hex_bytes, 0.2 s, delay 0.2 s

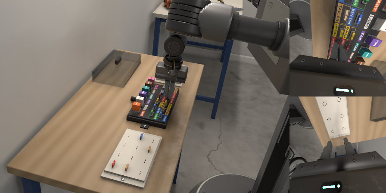R 188 487 1273, 0 100 0, -96 0 28, 38. L 130 590 957, -1 100 0, -96 -1 28, 4. Camera 639, 4 53 85, 100 -7 0

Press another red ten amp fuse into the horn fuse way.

800800800800800800A858048007DC800800800FFF
